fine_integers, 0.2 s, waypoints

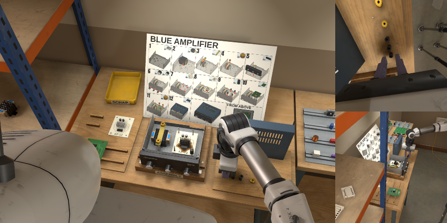R 604 -215 49, 1 1 -100, -100 -1 -1, 24. Base. Camera 75 -190 961, 61 17 -77, 21 -98 -4
60369,-21494,4919,-22248,22022,-26,2397,0,0,0

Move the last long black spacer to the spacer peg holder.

60439,-20962,8219,-22244,22024,-6,2397,-6,1,1
